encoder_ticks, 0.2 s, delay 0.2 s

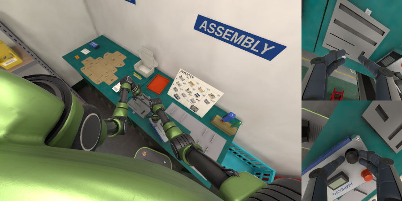R joints -43 23 53 11 -108 19, 405 108 89, 9 5 -99, 90 42 10, 33, tips 0 -26 145, 12 24 146, -12 25 146. L joints 20 12 78 39 -101 77, 517 307 149, 0 -1 -100, 5 -100 1, 30, tips 0 24 146, 12 -23 146, -12 -23 146. Torso joints 810. Base. Camera 96 26 1015, 45 17 -87, 36 -93 0
1554,2307,2655,2173,817,2260,33,0,-26,145,12,24,146,-12,25,146,2276,2187,2932,2493,900,2923,30,0,24,146,12,-23,146,-12,-23,146,810,0,0,2048

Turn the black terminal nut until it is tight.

1495,2293,2679,1821,862,1627,34,0,-26,145,12,24,146,-12,25,147,2276,2187,2932,2493,900,2924,30,0,25,145,12,-23,147,-12,-23,147,810,0,0,2048
